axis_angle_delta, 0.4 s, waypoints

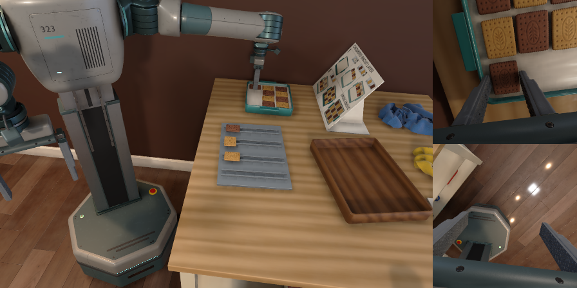R 495 -164 264, 0 0 -100, 0 -100 0, 128. L -24 815 51, -1 0 -100, 82 -57 0, 51. Base. Camera 1077 -31 774, -67 38 -64, 47 88 3

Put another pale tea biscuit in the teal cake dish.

right position: 0.0 0.0 0.0; rotation: 0.47 -0.88 -0.05 0.1
left position: 3.8 -3.9 3.9; rotation: -0.01 -0.01 -1.00 11.8
base: 0.0 0.0 0.0
